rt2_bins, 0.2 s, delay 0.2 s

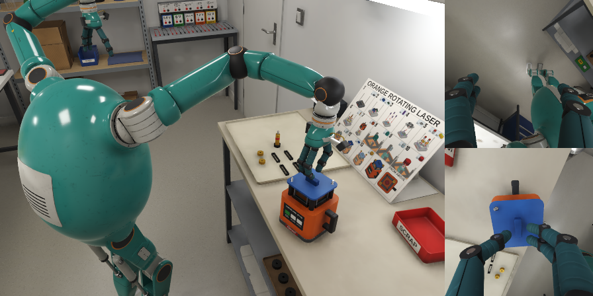R 246 -648 207, -5 2 -100, -94 32 5, 24, tips 0 -21 145, 12 21 146, -12 20 146. L 300 300 391, 0 0 -100, 0 -100 0, 126, tips 0 75 145, 12 -74 147, -12 -74 147. Base. Camera -486 -869 772, 67 49 -55, 57 -82 -3

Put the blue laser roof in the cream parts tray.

0 128 128 124 128 128 128 206 128 128 128 128 128 128 128 128 128 128 128 128 128 128 128 0 128 128 128 128 128 128 128 128 128 128 128 128
